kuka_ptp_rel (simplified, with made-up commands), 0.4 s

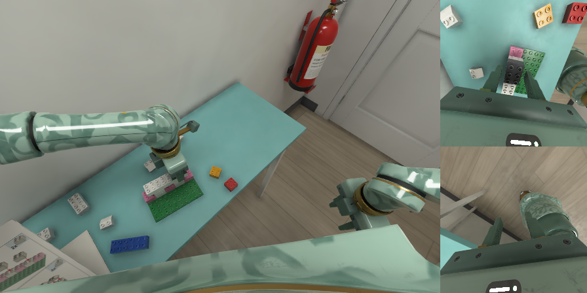R joints 58 87 -107 138 -155 70 -42, 202 -343 71, 1 1 -100, -100 3 -1, 48. L joints 75 25 -101 101 95 -91 42, 394 77 84, 0 1 -100, -92 -40 0, 48. Torso joints 397. Base. Head -9 57. Camera 115 -11 620, 53 -8 -84, -15 -99 0

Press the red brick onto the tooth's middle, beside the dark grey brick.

L: PTP_REL {A1 1.74, A2 0.29, A3 0.24, A4 1.49, A5 1.99, A6 -1.18, A7 1.12}
L: GRIP(48.4)
